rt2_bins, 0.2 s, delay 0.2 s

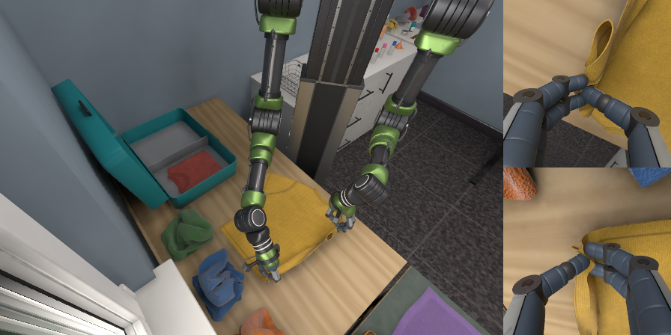R 603 -113 43, 14 17 -97, -67 -71 -22, 0, tips 0 -5 141, 12 6 144, -12 6 144. L 397 104 93, 13 17 -98, -39 -90 -21, 0, tips 0 3 140, 12 -8 144, -12 -7 144. Base. Camera 899 -143 942, -63 -10 -77, -20 98 3

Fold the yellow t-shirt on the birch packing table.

0 126 126 127 138 120 130 255 128 128 128 128 128 128 128 128 128 118 115 128 136 121 126 255 128 128 128 128 128 128 128 128 128 128 128 128
